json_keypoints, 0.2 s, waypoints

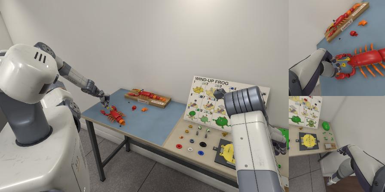R 633 -129 289, 0 0 -100, 100 0 0, 96, tips 15 -12 123, 21 106 124, 4 106 125, -13 107 122, -28 104 102. L 238 684 58, -1 1 -100, -78 -63 0, 0, tips 15 -40 124, 16 -55 126, 6 -44 71, -10 -40 63, -21 -39 57. Base. Camera 228 -386 685, 24 85 -48, 96 -29 -3
{"right": {"points": [633.1, -128.5, 408.6, 575.1, -128.6, 288.6, 691.1, -128.6, 288.6], "thumb": [14.9, -12.0, 123.1], "index": [21.1, 105.6, 124.2], "middle": [3.9, 106.3, 125.3], "ring": [-12.5, 106.7, 121.6], "little": [-28.1, 104.4, 102.2]}, "left": {"points": [238.5, 682.8, 177.8, 230.1, 677.5, 57.8, 245.7, 690.0, 57.9], "thumb": [15.1, -39.6, 124.5], "index": [16.3, -55.4, 125.7], "middle": [6.5, -43.9, 71.2], "ring": [-9.8, -40.1, 63.5], "little": [-21.3, -39.1, 57.4]}, "base": [0.0, 0.0, 0.000]}

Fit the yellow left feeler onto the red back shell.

{"right": {"points": [633.0, -128.7, 408.7, 575.0, -128.6, 288.7, 691.0, -128.7, 288.7]}, "left": {"points": [251.7, 672.3, 175.6, 243.6, 667.2, 55.6, 260.7, 677.9, 55.7], "thumb": [15.8, -41.5, 123.9], "index": [17.0, -52.9, 124.9], "middle": [6.4, -43.8, 71.1], "ring": [-9.9, -40.3, 63.6], "little": [-21.1, -39.0, 57.3]}, "base": [-0.1, -0.1, 0.000]}
